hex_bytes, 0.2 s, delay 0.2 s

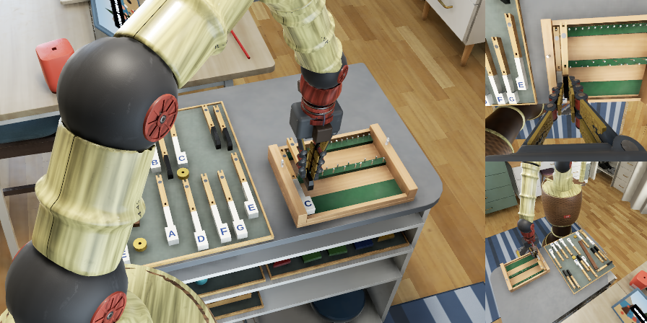R 145 934 808, -1 100 -1, 96 1 27, 9. Base. Camera 1754, 0 75 66, 100 -1 0

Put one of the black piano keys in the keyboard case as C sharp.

7FC7FE7FD800800800FFF800800800
